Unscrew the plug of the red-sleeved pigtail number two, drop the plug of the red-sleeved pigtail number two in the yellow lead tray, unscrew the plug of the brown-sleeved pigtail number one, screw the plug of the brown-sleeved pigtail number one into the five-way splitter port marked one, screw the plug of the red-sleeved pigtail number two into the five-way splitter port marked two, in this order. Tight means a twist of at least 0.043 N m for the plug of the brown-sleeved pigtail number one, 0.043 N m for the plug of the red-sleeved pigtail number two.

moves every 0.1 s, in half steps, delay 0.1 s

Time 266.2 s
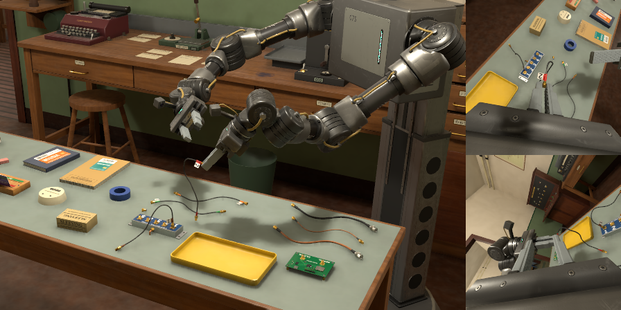C523 R475655643518504402442581493039e498632764 L484672623437577510515499599007e568660664

hold
hold
hold
hold
hold
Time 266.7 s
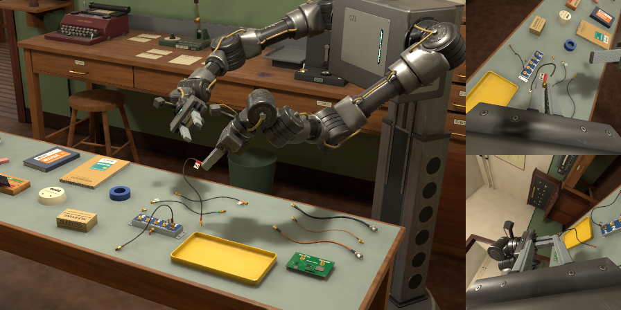C523 R475655643518504402442581493039e498632764 L484672623437577510515499599007e568660664

hold
hold
hold
hold
hold
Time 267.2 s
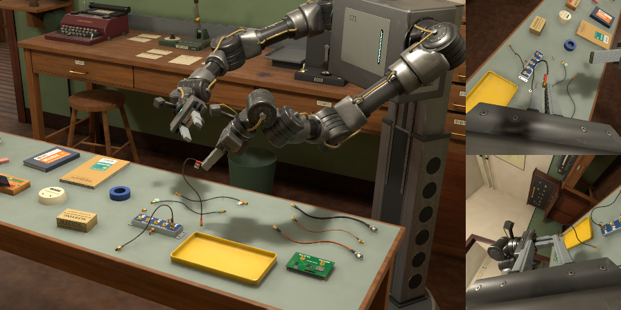C523 R475655643518504402442581493039e498632764 L484672623437577510515499599007e568660664

hold
hold
hold
hold
hold
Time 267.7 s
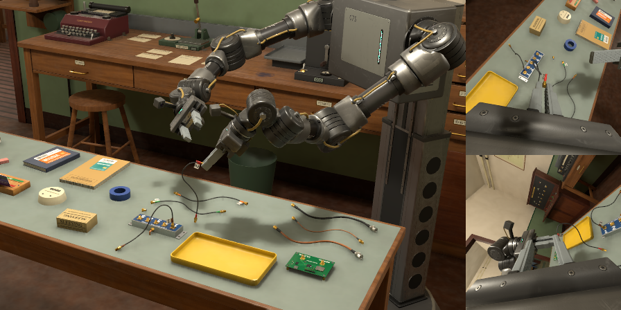C523 R475655643518504402442581493039e498632764 L484672623437577510515499599007e568660664

hold
hold
hold
hold
hold
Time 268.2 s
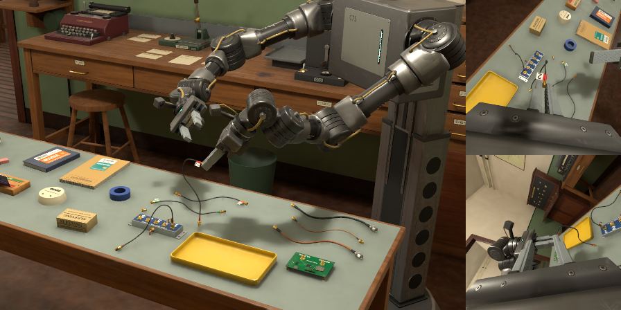C523 R475655643518504402442581493039e498632764 L484672623437577510515499599007e568660664

hold
hold
hold
hold
hold
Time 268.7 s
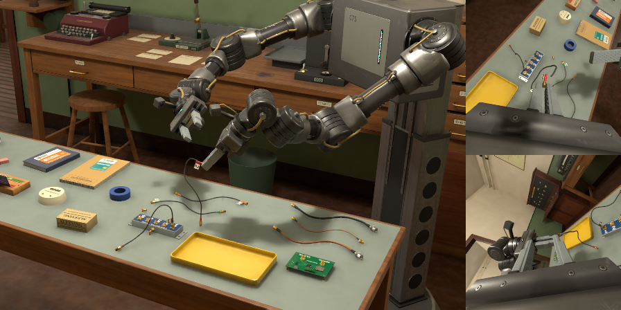C523 R475655643518504402442581493039e498632764 L484672623437577510515499599007e568660664

hold
hold
hold
hold
hold
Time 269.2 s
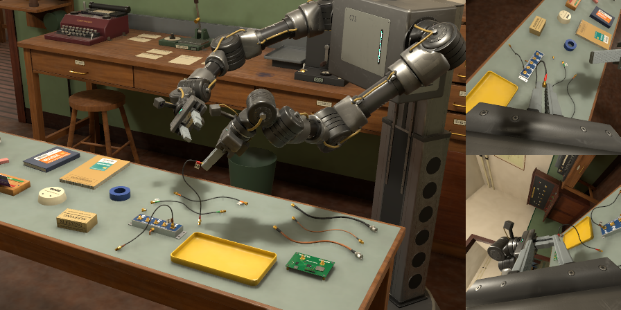C523 R475655643518504402442581493039e498632764 L484672623437577510515499599007e568660664

hold
hold
hold
hold
hold
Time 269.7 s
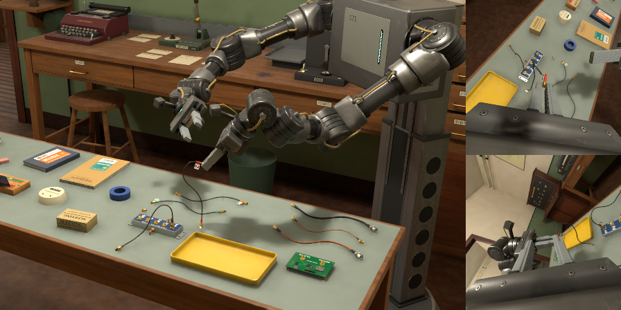C523 R475655643518504402442581493039e498632764 L484672623437577510515499599007e568660664

hold
hold
hold
hold
hold
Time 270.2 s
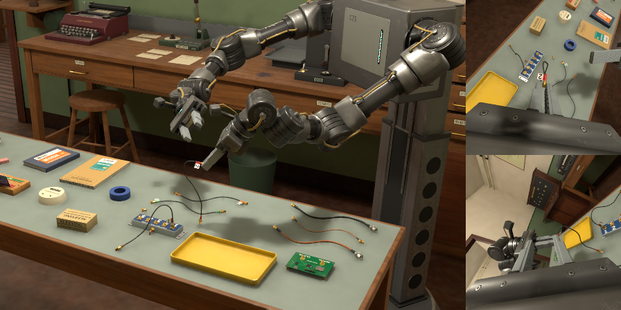C523 R475655643518504402442581493039e498632764 L484672623437577510515499599007e568660664

hold
hold
hold
hold
hold
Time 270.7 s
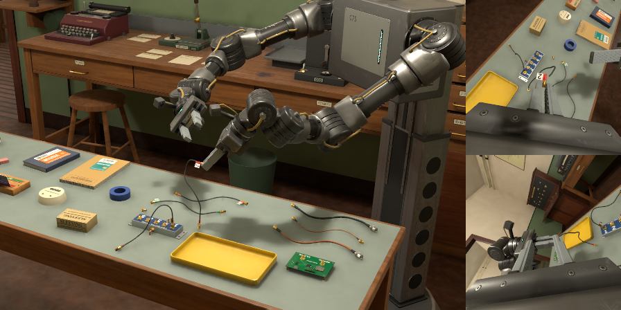C523 R475655643518504402442581493039e498632764 L484672623437577510515499599007e568660664

hold
hold
hold
hold
hold
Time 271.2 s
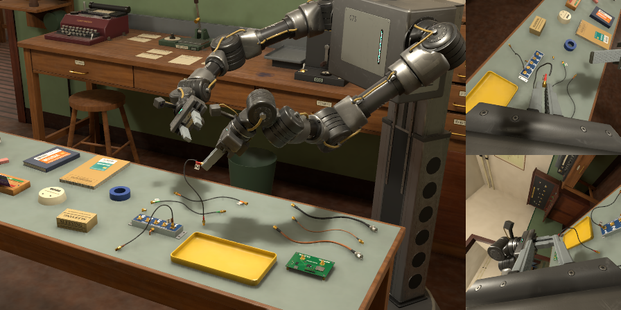C523 R475655643518504402442581493039e498632764 L484672623437577510515499599007e568660664

hold
hold
hold
hold
hold
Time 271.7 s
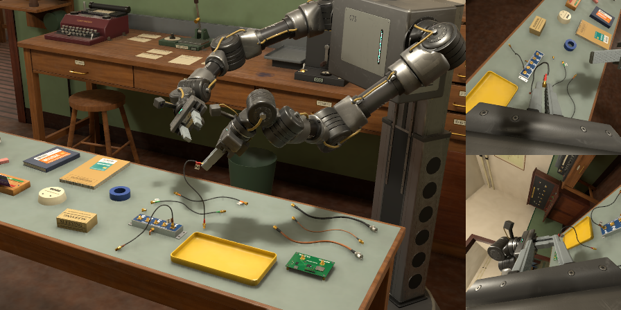C523 R475655643518504402442581493039e498632764 L484672623437577510515499599007e568660664

hold
hold
hold
hold
hold
